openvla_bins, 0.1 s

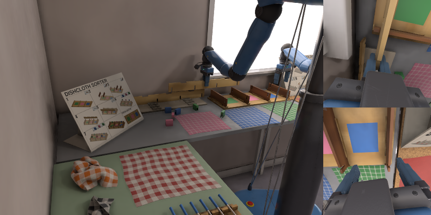R 840 -186 1772, 0 92 38, 89 -17 42, 93. L 304 -161 1734, -1 92 38, 32 36 -87, 12. Base. Camera 629, 0 -93 -38

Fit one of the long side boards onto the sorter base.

128 128 128 128 128 128 251 141 126 132 128 128 128 0 128 128 128
